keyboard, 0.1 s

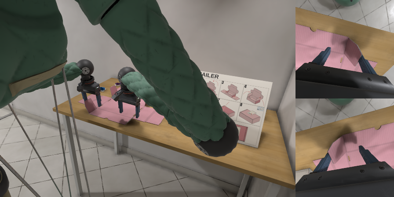R -81 508 862, 2 99 10, -90 -3 43, 86. L -296 508 964, 7 99 8, -90 3 43, 85. Base. Camera 562, 1 44 90, 100 -3 0

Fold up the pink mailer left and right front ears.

R> a7 r5 w4 j3 x24 L> d7 r5 s2 k2 l1 x25
